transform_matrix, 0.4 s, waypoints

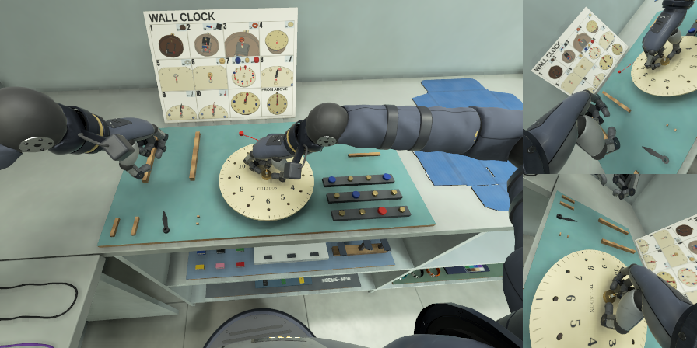R 463 -68 46, 0 0 -100, 57 82 0, 14, tips 15 27 106, 18 67 108, 7 43 71, -10 40 62, -21 39 55. L 455 167 139, 0 0 -100, -88 48 0, 11, tips 17 -29 107, 18 -65 108, 7 -44 74, -10 -41 66, -21 -39 60. Camera 123 -10 518, 59 -8 -80, -13 -99 0
right matrix: -0.819 0.574 -0.004 0.463 0.574 0.819 0.002 -0.068 0.005 0.000 -1.000 0.046; gripper: 0.014; thumb: 0.015 0.027 0.106; index: 0.018 0.067 0.108; middle: 0.007 0.043 0.071; ring: -0.010 0.040 0.062; little: -0.021 0.039 0.055
left matrix: -0.480 -0.877 -0.002 0.455 -0.877 0.480 -0.001 0.167 0.002 0.001 -1.000 0.139; gripper: 0.011; thumb: 0.017 -0.029 0.107; index: 0.018 -0.065 0.108; middle: 0.007 -0.044 0.074; ring: -0.010 -0.041 0.066; little: -0.021 -0.039 0.060

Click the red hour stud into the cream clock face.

right matrix: -0.819 0.573 -0.004 0.463 0.573 0.819 0.002 -0.069 0.005 0.000 -1.000 0.062; thumb: 0.016 0.027 0.106; index: 0.018 0.067 0.107; middle: 0.007 0.044 0.074; ring: -0.010 0.040 0.065; little: -0.021 0.039 0.058
left thumb: 0.018 -0.029 0.107; ring: -0.010 -0.040 0.066
